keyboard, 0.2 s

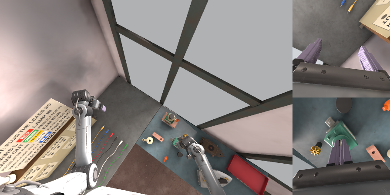R 260 1016 10, 0 100 0, -91 0 -42, 4. L -331 784 227, 0 100 0, -99 0 16, 94. Base. Camera 1098, 0 93 36, 100 0 0

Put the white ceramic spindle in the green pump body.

R> r7 w2 z15
